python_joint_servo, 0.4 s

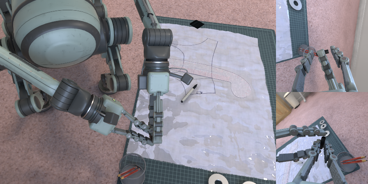R joints 21 6 -49 68 -124 28 2, 563 160 239, 40 74 -54, 42 -68 -60, 11. L joints -6 9 -5 99 19 -51 79, 561 176 249, 64 -22 -73, 72 -15 68, 57. Torso joints 21. Camera 860 14 850, -58 21 -79, 33 95 2
right.servo_j([0.362, 0.102, -0.848, 1.191, -2.167, 0.490, 0.042])
right.gripper.move(0.011)
left.servo_j([-0.098, 0.149, -0.090, 1.727, 0.332, -0.887, 1.374])
left.gripper.move(0.057)
torso.move(0.021)

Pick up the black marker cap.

right.gripper.move(0.000)
left.servo_j([-0.146, 0.181, -0.075, 1.826, 0.359, -0.939, 1.372])
